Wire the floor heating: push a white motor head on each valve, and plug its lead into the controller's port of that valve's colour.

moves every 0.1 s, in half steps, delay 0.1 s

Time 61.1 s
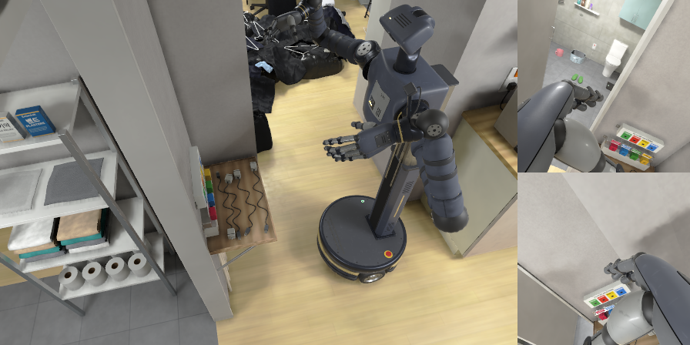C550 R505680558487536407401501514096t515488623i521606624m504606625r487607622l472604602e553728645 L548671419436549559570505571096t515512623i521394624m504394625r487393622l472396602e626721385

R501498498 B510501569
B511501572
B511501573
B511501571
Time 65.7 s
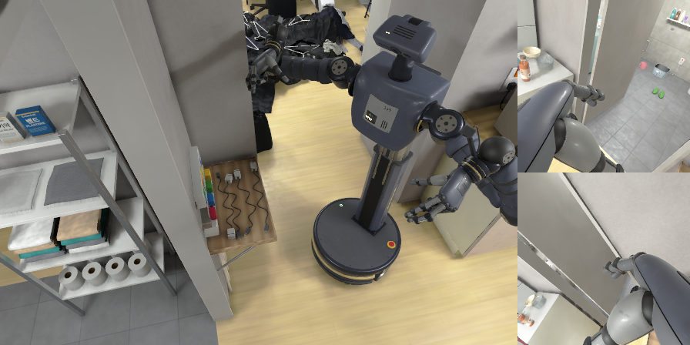C550 R495680495531536412405501468096t515488623i524605624m506606625r490540567l479539560e499728594 L581699380432571519533506594096t515512623i524395624m506394625r490460566l479461560e672730392

L426674489477512454500e450566501
L431686507474518452500e447574508
L438692529472524450500e447582516
L447690552472528450500e446586526
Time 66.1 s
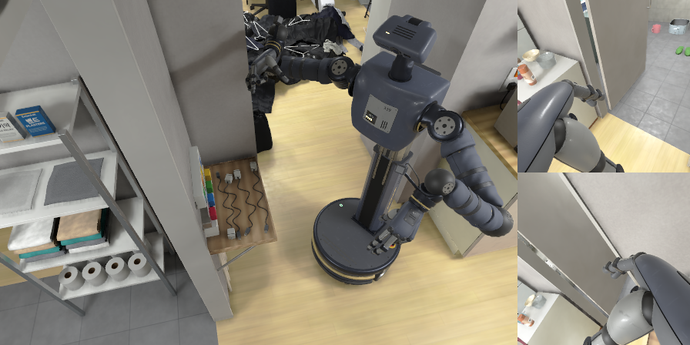C550 R495680495531536412405501468096t515488623i524605624m506606625r490540566l479539560e499728594 L567741381465593511549508587096t515512623i524395624m506394625r490460566l479461560e661747394

L456682571470534453500e449588537
L467668589469538457500e457588547
L475648604472540463500e461584554
L481624613473542467500e466578561
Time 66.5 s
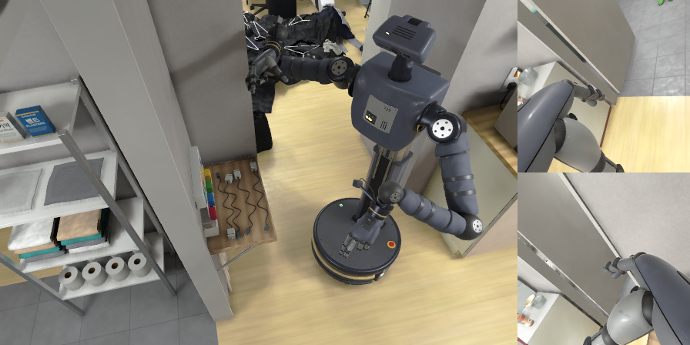C550 R495680495531536412405501468096t515488623i524605624m506606625r490540566l479539560e499728594 L560779399498600494574505567096t515512623i524395624m506394625r490460566l479461560e651766404

L488602617475542474500e473572565
L493580614478538480500e480564566
L497560606480534484500e483554563
L500542598483532489500e487544559
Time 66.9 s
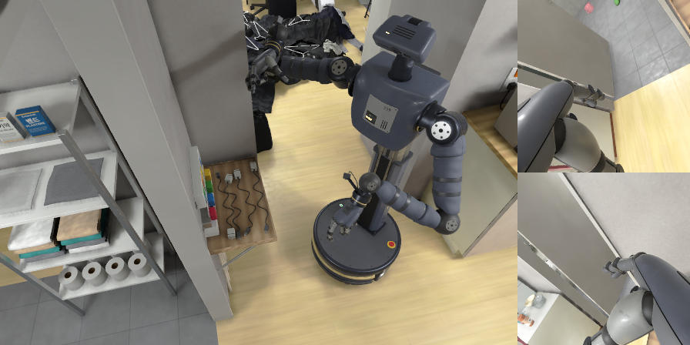C550 R495680495531536412405501468096t515488623i524605624m506606625r490540566l479539560e499728594 L559797424511596475591501542096t515512623i524395624m506394625r490460566l479461560e646780418

L502528583486526492500e491536551
L503516565490520496500e492526541
L501510547494514497500e496518531
L500506527496508499500e497510519
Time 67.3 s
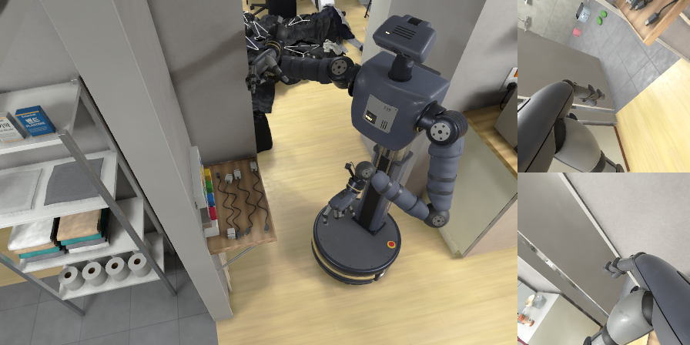C550 R495680495531536412405501468096t515488623i524605624m506606625r490540566l479539560e499728594 L559801438510593465596500527096t515512623i524395624m506394625r490460566l479461560e644787428

hold
L501500501
hold
hold
hold
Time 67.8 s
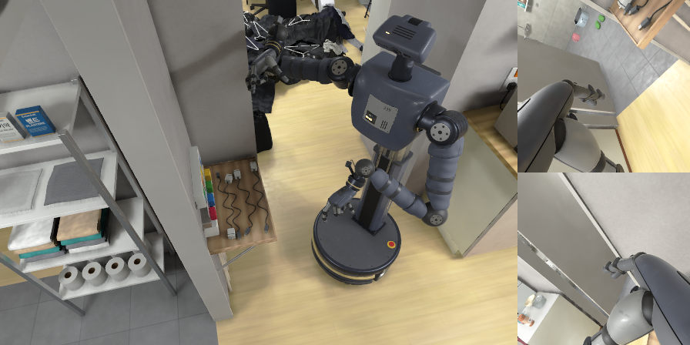C550 R495680495531536412405501468096t515488623i524605624m506606625r490540566l479539560e499728594 L559802440509593464597500525096t515512623i524395624m506394625r490460566l479461560e644787429

R501500499
R505502494497496497500
R509504487494492495500e500508494
R515508478494488492500e498510493
R520510472490484488500e500514492
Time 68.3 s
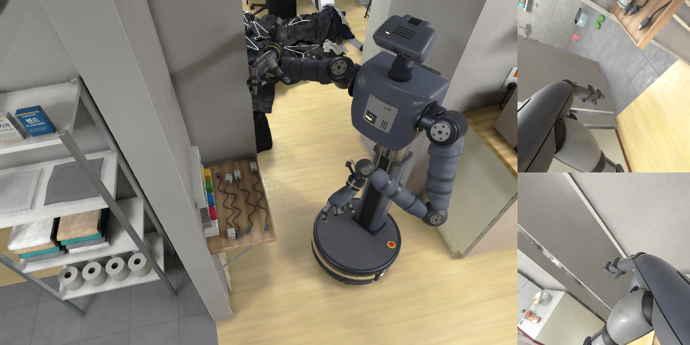C550 R498680492537532413407504462096t515488623i524605624m506606625r490540566l479539560e499729593 L559802440509593464597500525096t515512623i524395624m506394625r490460566l479461560e644787428

R526510469485480484500e501520490
R531508466484476479500e500526489
R534508466481474474500e501530487
R534506466475474468500e505538488
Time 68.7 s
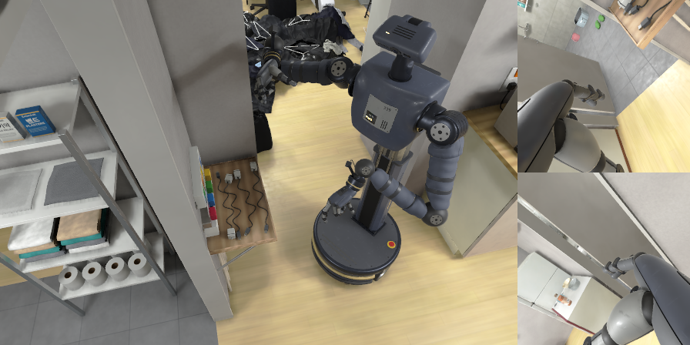C550 R505682485555513418417512446096t515488623i524605624m506606625r490540566l479539560e499735590 L559802440509593464597500525096t515512623i524395624m506394625r490460566l479461560e644787428

R533504468472474463500e506542484
R526500472470474456500e509546484
R517498478467476450500e514550485
R505498483464480445500e518552487
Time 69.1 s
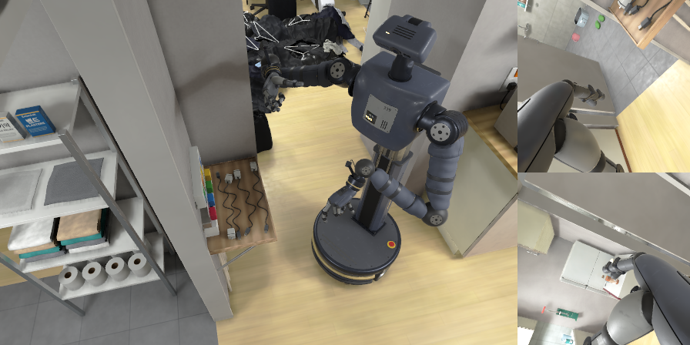C550 R511680479568474432435521427096t515488623i524605624m506606625r490540566l479539560e501745587 L559802440509593464597500525096t515512623i524395624m506394625r490460566l479461560e644787428

R490502491464484439500e524558489
R470506497463488431500e529560492
R453518501463494425500e537560493
R434534504466502422500e542562495
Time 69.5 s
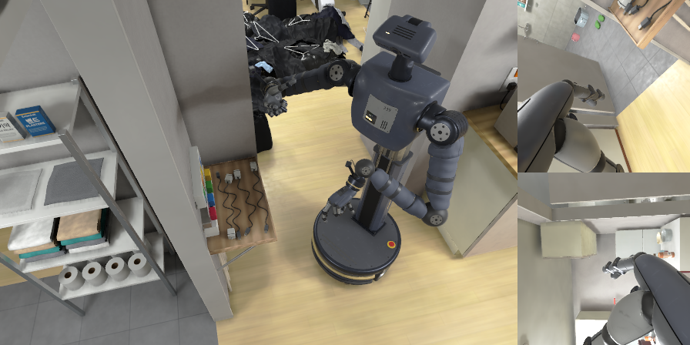C550 R504680479547426452455527415096t515488623i524605624m506606625r490540566l479539560e508758585 L559802440509593464597500525096t515512623i524395624m506394625r490460566l479461560e644787428

R418556509468508416500e548562498
R409584514472514412500e552560502
R406614517479520407500e558556505
R413640523482524407500
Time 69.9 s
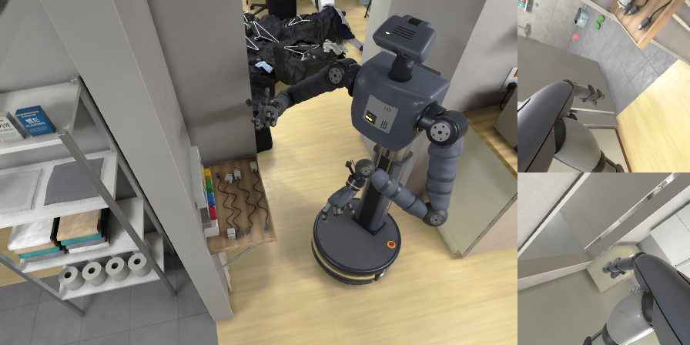C550 R482698482485406469467535412096t515488623i524605624m506606625r490540566l479539560e519772585 L559802440509593464597500525096t515512623i524395624m506394625r490460566l479461560e644787428

R425670529490528407500
R445694533497532405500e571540511
R468708541499532404500e574538508
R491712549497532400500e571534506
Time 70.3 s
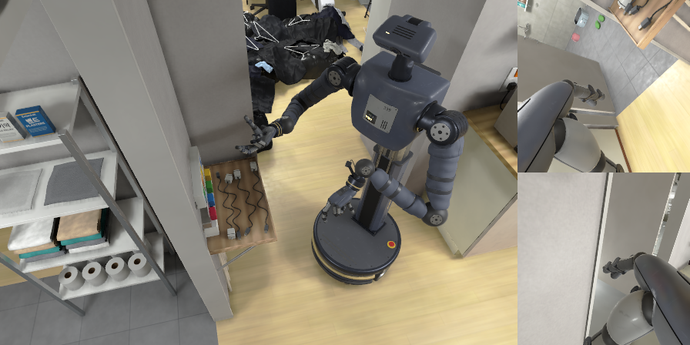C550 R467741490421441484479551417096t515488623i524605624m506606625r490540566l479539560e536781587 L559802440509593464597500525096t515512623i524395624m506394625r490460566l479461560e644787428

R511700551487532396500e564530496
R524668541475530398500e549526485
R529628527465528405500e534522477
R533592511461528415500e521520471
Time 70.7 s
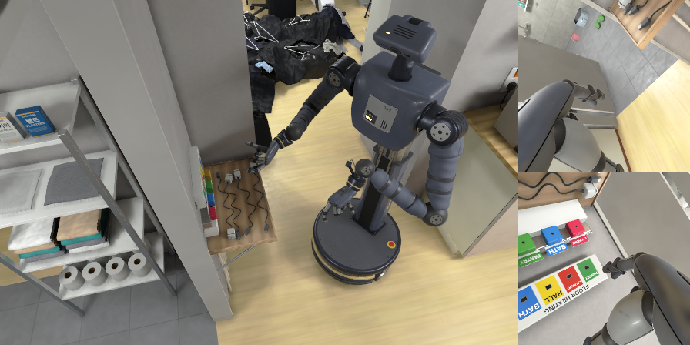C550 R470782500401513508499545411096t515488623i524605624m506606625r490540566l479539560e548787585 L559802440509593464597500525096t515512623i524395624m506394625r490460566l479461560e644787428

R537568498461526424500e514516470
R541552491463522431500e512514473
R543540488468520438500e510512474
R545530487472518445500e509512476
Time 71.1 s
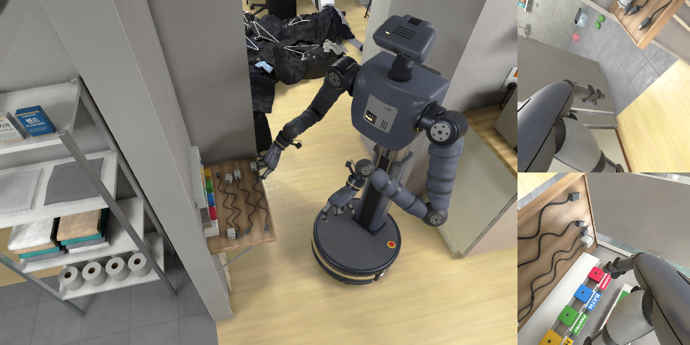C550 R480796499424564513499518402096t515488623i524605624m506606625r490540566l479539560e551790579 L559802440509593464597500525096t515512623i524395624m506394625r490460566l479461560e644787428

R543522485475516450500e509510478
R540516486480512457500e508508480
R536510487484508464500e506506484
R531506490489506471500e504504487
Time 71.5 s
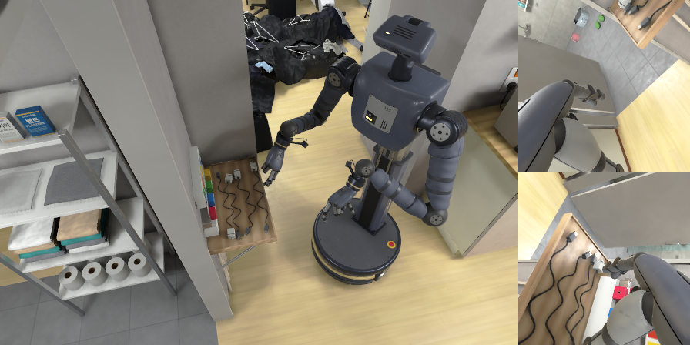C550 R491801496451587506493504400096t515488623i524605624m506606625r490540566l479539560e553792575 L559802440509593464597500525096t515512623i524395624m506394625r490460566l479461560e644787428

R522502493491506478500e504502490
R515502495495504485500
R508502497498502493500
hold
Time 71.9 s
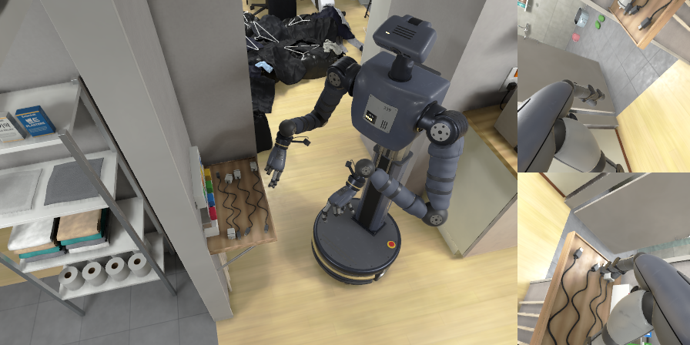C550 R495802495462593504490500400096t515488623i524605624m506606625r490540566l479539560e553793573 L559802440509593464597500525096t515512623i524395624m506394625r490460566l479461560e644787428

hold
hold
B504500499
B514500498
B526500497
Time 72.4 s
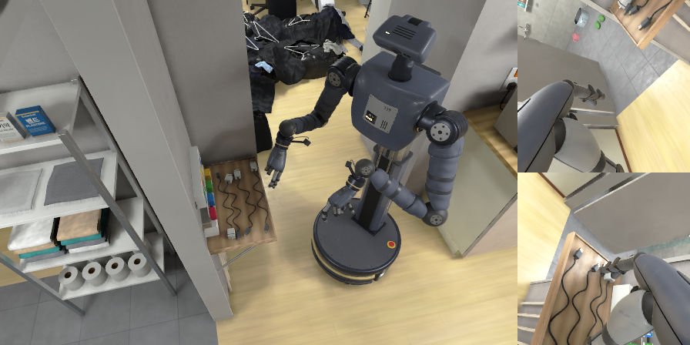C550 R494802494462592504490500400096t515488623i524605624m506606625r490540566l479539560e552793572 L559801439509593463597501525096t515512623i524395624m506394625r490460566l479461560e642787427

B538500496
B548500494
B555500493
B560499492
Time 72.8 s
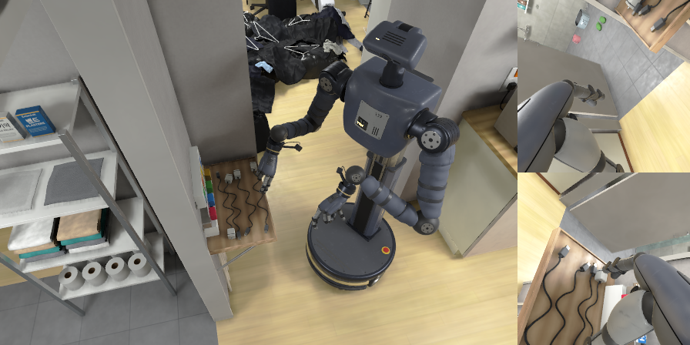C550 R480802484462592504489500401096t515488623i524605624m506606625r490540566l479539560e537793560 L543802428509593463597500524096t515512623i524395624m506394625r490460566l479461560e625787413

B562499492
B561500493
B558500494
B553500493
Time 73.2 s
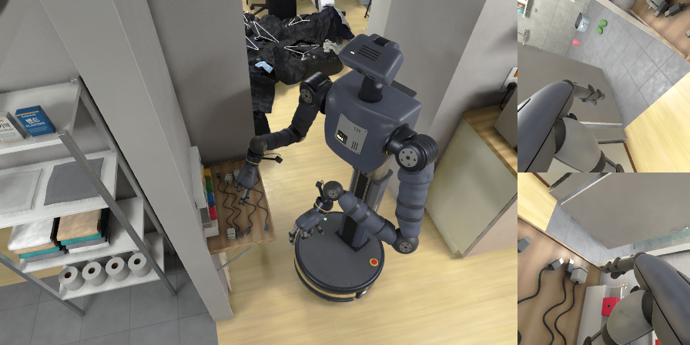C550 R458802469463593505487500401096t515488623i524605624m506606625r490540566l479539560e517793544 L520802412508593463598500522096t515512623i524395624m506394625r490460566l479461560e602787396

B545500494
L503498503 B535500495
B524500496
B512500498
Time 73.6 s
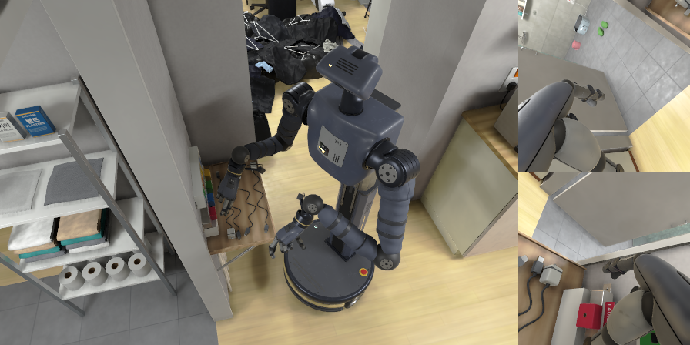C550 R443802460463593506485500401096t515488623i524605624m506606625r490540566l479539560e505793535 L504802401508593464598500520096t515512623i524395624m506394625r490460566l479461560e588787385

B503500495
B499500486
B499500472
R499500502 B500500459
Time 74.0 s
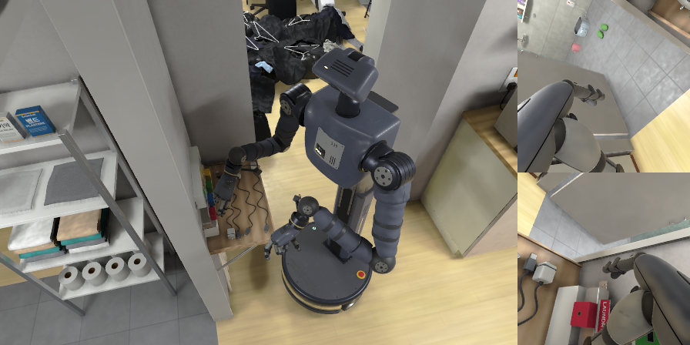C550 R442802463463592507482500402096t515488623i524605624m506606625r490540566l479539560e507793537 L501802403506593463599500517096t515512623i524395624m506394625r490460566l479461560e583787384

R496502502 L494502501 B501500448
B501500439
R501500503 B500500432
R502498504 B500500428
